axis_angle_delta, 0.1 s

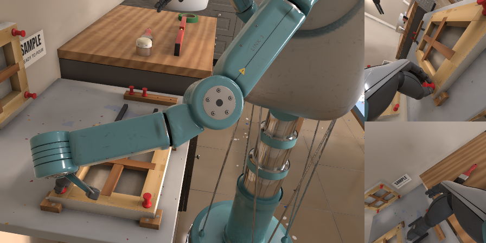R 460 -44 348, 7 87 -49, 86 -30 -41, 96, tips 15 -12 123, 21 106 124, 4 106 125. L 393 559 56, 35 11 -93, -35 94 -2, 9, tips 16 -36 124, 24 -60 126, 6 -60 127. Base. Camera -25 917 579, 31 -78 -54, -90 -43 10

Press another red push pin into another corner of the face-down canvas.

right position: 0.0 0.0 0.0
left position: 0.0 0.0 0.6; rotation: -0.40 0.69 -0.60 0.1; gripper: 2.2; thumb: -0.1 0.9 0.0; index: 0.0 -0.8 0.0; middle: 0.0 -0.8 -0.1
